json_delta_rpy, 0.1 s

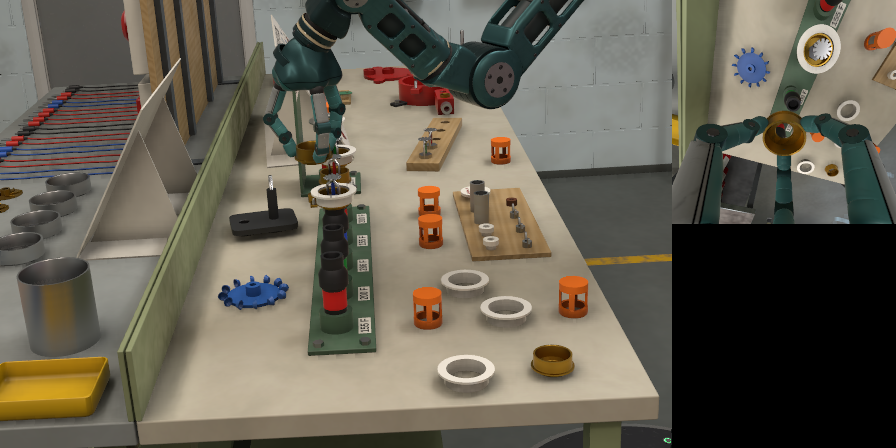R 544 239 248, 0 0 -100, -99 10 0, 43, tips 0 -30 152, 27 15 152, -26 15 152. Base. Camera 346 1665 668, 11 -93 -35, -99 -10 -7

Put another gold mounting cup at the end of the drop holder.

{"arm": {"position": {"x": -5.5, "y": 19.2, "z": -6.8}, "rotation": {"roll": 0.0, "pitch": 0.0, "yaw": 1.8}, "grip": 0.20}}
